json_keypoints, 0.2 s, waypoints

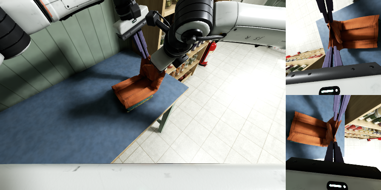R 495 -78 178, 50 4 -87, 57 -76 30, 4. L 587 -9 179, 5 -33 -94, -57 77 -30, 6. Base. Head 0 54. Camera 143 0 482, 58 0 -81, 0 -100 0
{"right": {"points": [434.6, -82.8, 282.1, 487.8, -69.3, 174.7, 501.4, -87.4, 181.8]}, "left": {"points": [581.7, 30.8, 292.5, 579.8, 0.6, 175.6, 594.4, -19.0, 183.3]}, "base": [0.0, 0.0, 0.000], "head": [-0.002, 0.950]}

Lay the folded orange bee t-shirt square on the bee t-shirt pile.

{"right": {"points": [428.6, -68.2, 284.2, 480.7, -56.2, 176.3, 492.8, -72.4, 182.4]}, "left": {"points": [576.3, 43.8, 293.6, 570.7, 14.3, 176.6, 586.2, -6.6, 184.3]}}
